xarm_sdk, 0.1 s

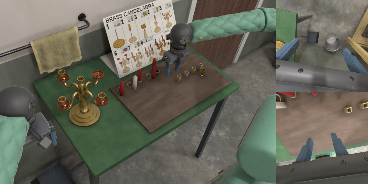R 623 -214 153, 2 1 -100, -5 -100 -1, 46. L 498 470 298, 0 0 -100, 0 100 0, 110. Base. Camera 21 532 1019, 50 -46 -74, -62 -78 7
right.set_servo_cartesian([623.3, -213.7, 152.8, -179.4, -1.3, -3.0])
right.set_gripper_position(358)
left.set_servo_cartesian([498.5, 469.8, 298.4, -179.9, -0.1, -180.0])
left.set_gripper_position(850)
base.move(0.0, 0.0, 0.0)

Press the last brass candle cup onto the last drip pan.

right.set_servo_cartesian([621.0, -265.2, 139.7, -179.7, -0.9, -3.0])
left.set_servo_cartesian([498.6, 469.8, 298.7, -180.0, -0.1, -180.0])
base.move(-0.1, 0.1, 0.0)
